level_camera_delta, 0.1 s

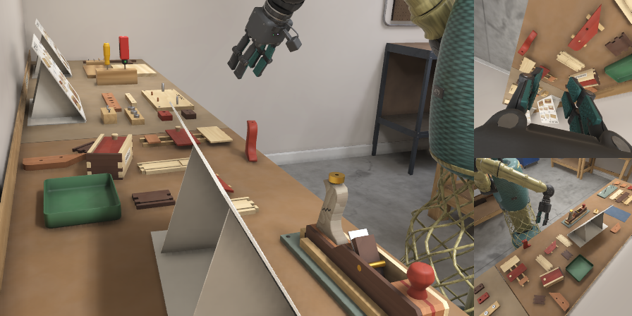R 29 171 1127, -37 81 45, -77 0 -64, 47. Base. Camera 1324, 1 34 94, 100 -3 0

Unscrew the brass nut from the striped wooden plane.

R533472466512521508500 B500500500
